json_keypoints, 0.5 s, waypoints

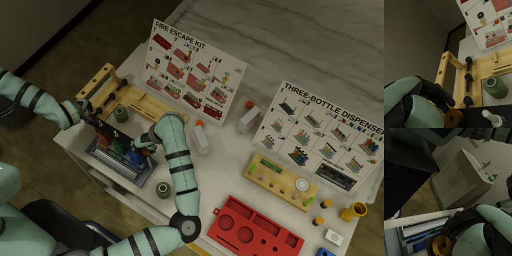R 505 -134 185, 0 1 -100, -50 87 0, 32, tips 13 17 104, 20 62 105, 5 62 105. L 506 123 185, 0 -1 -100, -78 -63 0, 32, tips 13 -17 105, 20 -62 105, 5 -61 105. Base. Camera 237 -497 1192, 38 25 -89, 54 -84 0
{"right": {"points": [504.7, -134.6, 305.3, 518.1, -156.3, 185.2, 492.2, -111.1, 185.4], "thumb": [13.0, 16.9, 104.4], "index": [20.2, 61.6, 105.0], "middle": [5.1, 61.5, 104.9]}, "left": {"points": [505.4, 124.2, 304.9, 485.7, 106.4, 185.0, 526.3, 139.4, 184.9], "thumb": [13.3, -16.7, 104.7], "index": [19.7, -62.0, 105.3], "middle": [5.2, -61.3, 105.5]}, "base": [0.0, 0.0, 0.000]}

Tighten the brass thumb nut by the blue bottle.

{"right": {"points": [504.9, -132.3, 306.3, 517.5, -152.6, 186.4, 492.3, -112.9, 186.2], "thumb": [13.0, 20.9, 104.4], "index": [20.2, 58.6, 105.0], "middle": [5.1, 58.6, 104.9]}, "left": {"points": [505.3, 123.0, 305.8, 489.1, 108.1, 185.7, 523.0, 138.3, 186.0], "thumb": [12.3, -21.7, 104.7], "index": [19.7, -58.0, 105.3], "middle": [5.2, -57.3, 105.5]}}
